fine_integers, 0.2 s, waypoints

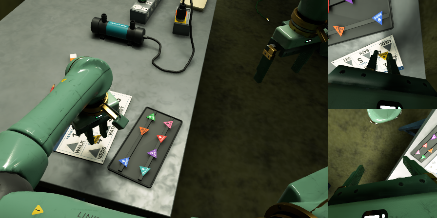R 408 -114 241, 0 0 -100, 0 100 0, 110. L 498 317 55, 0 -1 -100, -27 96 -1, 25. Camera 92 387 647, 55 -35 -76, -41 -91 12
40753,-11378,24064,3,-31404,0,11000,49788,31711,5478,4215,-31122,105,2545

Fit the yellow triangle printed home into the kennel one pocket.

40754,-11384,24061,-2,-31403,10,11000,51220,35420,4758,5394,-31030,38,2422
